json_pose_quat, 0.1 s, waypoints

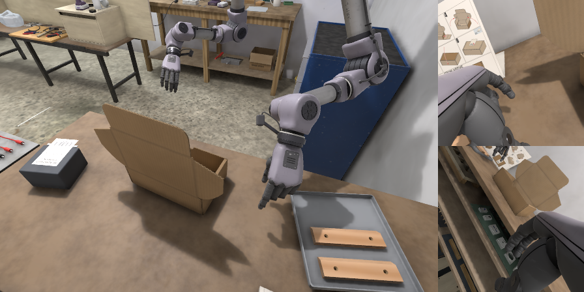R 400 -166 61, 29 15 -94, 39 88 26, 41, tips 15 19 125, 23 75 126, 5 75 125, -13 75 122, -34 75 109. L 432 497 82, 17 -10 -98, -66 -75 -4, 48, tips 15 -4 124, 24 -90 126, 5 -44 74, -11 -40 66, -27 -38 60. Base. Camera 715 713 561, -39 -61 -69, -85 53 1
{"right": {"position": [0.400, -0.166, 0.061], "rotation": [0.129, 0.216, 0.962, 0.106], "gripper": 0.041, "thumb": [0.015, 0.019, 0.125], "index": [0.023, 0.075, 0.126], "middle": [0.005, 0.075, 0.125], "ring": [-0.013, 0.075, 0.122], "little": [-0.034, 0.075, 0.109]}, "left": {"position": [0.432, 0.497, 0.082], "rotation": [0.016, 0.932, -0.350, 0.096], "gripper": 0.048, "thumb": [0.015, -0.004, 0.124], "index": [0.024, -0.090, 0.126], "middle": [0.005, -0.044, 0.074], "ring": [-0.011, -0.040, 0.066], "little": [-0.027, -0.038, 0.060]}, "base": [0.000, 0.000, 0.000]}

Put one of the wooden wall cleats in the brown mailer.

{"right": {"position": [0.399, -0.166, 0.061], "rotation": [0.129, 0.216, 0.962, 0.105], "middle": [0.005, 0.074, 0.125], "ring": [-0.013, 0.074, 0.122]}, "left": {"position": [0.413, 0.522, 0.077], "rotation": [0.007, 0.939, -0.332, 0.090], "gripper": 0.044, "thumb": [0.015, -0.007, 0.120], "index": [0.025, -0.087, 0.123], "middle": [0.005, -0.043, 0.075], "ring": [-0.011, -0.040, 0.067]}}
